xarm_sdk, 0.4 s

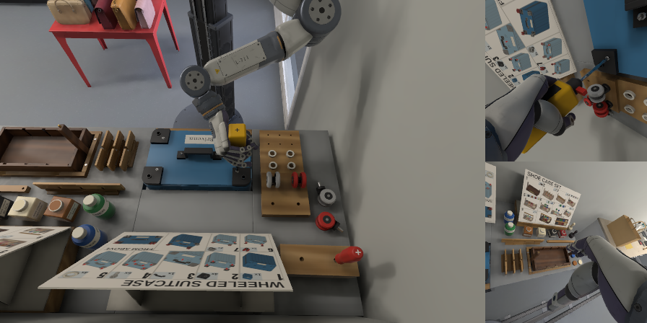R 445 66 466, 0 0 -100, 100 0 0, 96, tips 15 -12 123, 21 106 124, 4 106 125, -13 107 122, -28 104 102. L 336 574 168, -46 79 -41, -87 -29 41, 13, tips 15 -31 122, 26 -79 126, 5 -39 103, -9 -31 91, -20 -35 101. Base. Camera 618 762 723, -38 -30 -87, -63 78 1
right.set_servo_cartesian([444.8, 66.5, 466.1, 179.9, -0.1, 90.0])
right.set_gripper_position(850)
right.move_thumb(14.9, -12.0, 123.1)
right.move_index(21.1, 105.6, 124.2)
right.move_middle(3.9, 106.3, 125.3)
right.move_ring(-12.6, 106.7, 121.6)
right.move_little(-28.2, 104.3, 102.2)
left.set_servo_cartesian([336.0, 574.0, 168.0, 135.2, 54.7, -110.7])
left.set_gripper_position(112)
left.move_thumb(15.3, -31.4, 122.5)
left.move_index(25.6, -78.7, 125.6)
left.move_middle(5.1, -39.3, 102.9)
left.move_ring(-9.0, -30.7, 90.7)
left.move_little(-20.2, -35.2, 101.5)
base.move(0.0, 0.0, 0.0)

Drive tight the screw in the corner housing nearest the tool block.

right.set_servo_cartesian([446.1, 67.7, 465.6, 180.0, 0.0, 90.0])
left.set_servo_cartesian([335.7, 573.4, 162.4, 134.7, 54.5, -111.1])
left.set_gripper_position(4)
left.move_thumb(17.8, -67.0, 109.5)
left.move_index(24.0, -64.3, 124.8)
left.move_middle(5.1, -31.6, 94.9)
left.move_ring(-8.2, -23.8, 79.7)
left.move_little(-17.7, -35.8, 101.0)
base.move(0.1, -0.2, 0.0)
